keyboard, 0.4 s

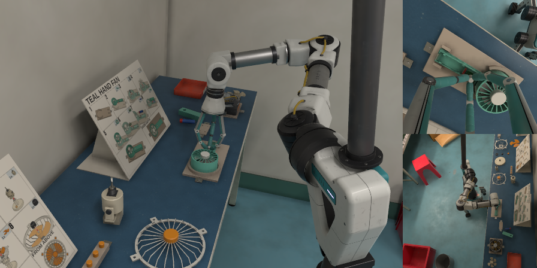R 86 705 1162, 0 100 1, -20 1 -98, 7, tips 0 -8 199, 10 6 199, -9 5 200. Base. Camera 760, 4 49 87, 100 -8 0

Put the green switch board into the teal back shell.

> f11 x7
